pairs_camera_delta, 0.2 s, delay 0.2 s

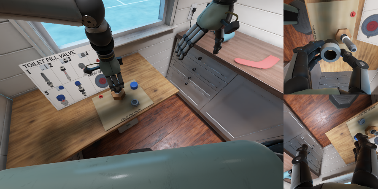R 220 -167 392, 0 57 82, -99 9 -6, 126, tips 0 -75 145, 23 74 147, 0 74 147, -23 74 147. L -131 -57 500, 0 57 82, -42 -75 51, 50, tips 0 34 145, 23 -25 146, 0 -34 147, -23 -28 147. Camera 1436, 0 -57 -82

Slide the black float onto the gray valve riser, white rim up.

R: position x=+0 y=+0 z=+0 | L: position x=-28 y=-69 z=+3 rotation rx=+0.0 ry=-0.1 rz=+0.1 grip=-15 thumb thumb_x=+0 thumb_y=-8 thumb_z=-1 index index_x=+0 index_y=+0 index_z=+0 middle middle_x=+0 middle_y=+11 middle_z=-2 ring ring_x=+0 ring_y=+3 ring_z=-1
